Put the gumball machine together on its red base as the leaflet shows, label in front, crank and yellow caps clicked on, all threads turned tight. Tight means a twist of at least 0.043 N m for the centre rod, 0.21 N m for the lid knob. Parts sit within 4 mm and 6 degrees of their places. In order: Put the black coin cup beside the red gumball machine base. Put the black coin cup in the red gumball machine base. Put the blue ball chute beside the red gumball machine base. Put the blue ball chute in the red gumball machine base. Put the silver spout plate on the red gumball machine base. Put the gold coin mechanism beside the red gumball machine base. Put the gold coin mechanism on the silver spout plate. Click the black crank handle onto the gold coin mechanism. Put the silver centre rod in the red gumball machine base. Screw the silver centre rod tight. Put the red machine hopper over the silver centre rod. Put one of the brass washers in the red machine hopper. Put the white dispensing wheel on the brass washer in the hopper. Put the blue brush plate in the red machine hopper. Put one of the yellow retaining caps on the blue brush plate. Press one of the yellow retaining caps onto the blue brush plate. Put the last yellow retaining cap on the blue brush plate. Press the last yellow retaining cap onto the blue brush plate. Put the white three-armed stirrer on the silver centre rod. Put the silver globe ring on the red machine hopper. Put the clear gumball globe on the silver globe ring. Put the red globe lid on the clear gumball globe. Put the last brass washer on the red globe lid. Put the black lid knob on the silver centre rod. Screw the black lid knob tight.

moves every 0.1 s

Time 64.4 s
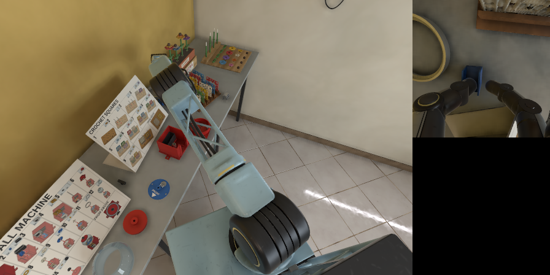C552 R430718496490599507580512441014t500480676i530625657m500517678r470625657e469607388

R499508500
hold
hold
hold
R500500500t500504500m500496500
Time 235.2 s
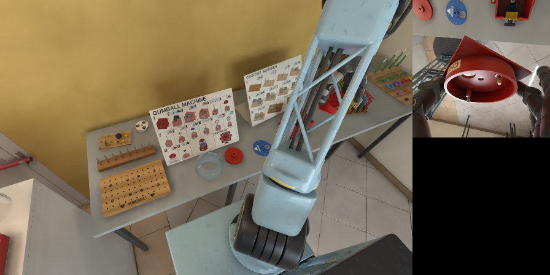C552 R627635407495596474590516540107t500433676i530597676m500563678r470595676e559521347

R497499505504471499500e491492491
R497498505504472500500e492492490
R498497504504473500500e494492489
R498498505504474501500e496493489
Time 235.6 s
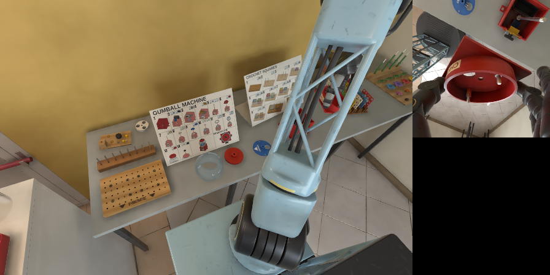C552 R626635409505598479567513573107t500433676i530597676m500563678r470595676e556518343

R497498505503474501500e497493489
R497498505503475501500e498494490
R498497505503476501500e498495490
R499497504503477502500e500495491
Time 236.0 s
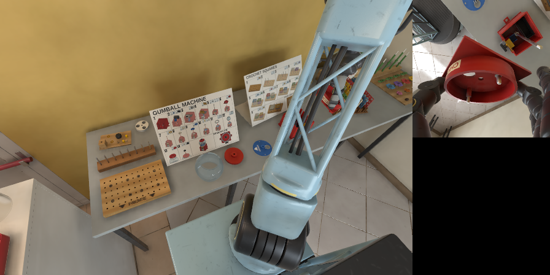C552 R625634411509599486536510593107t500433676i530597676m500563678r470595676e554516338

R499498504503478502500e501496492
R499498505503479502500
R498498505502479502500
R498497504502480502500
